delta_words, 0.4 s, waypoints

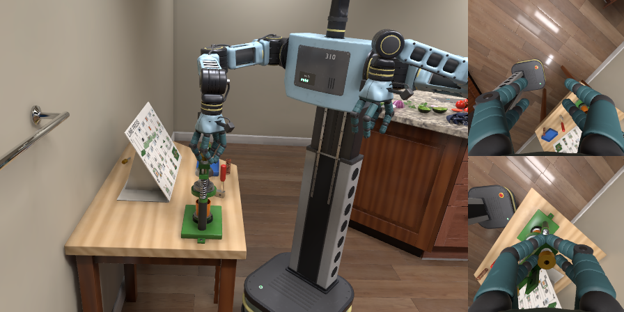R -46 419 978, -1 100 -2, -74 -2 -67, 0, tips 19 -6 131, 19 7 131, -19 21 131, -19 -19 131. L 383 290 933, 1 100 0, -80 1 -60, 54, tips 18 35 131, 19 -35 131, -19 -36 131, -19 35 131. Base. Camera 1455, 2 39 92, 100 -6 0

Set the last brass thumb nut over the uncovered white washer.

R left 5 down 2 near 3 cw 16t500501499i500496499m500495499r500505499 L right 0i500500500m500501500r500500500 B500500500
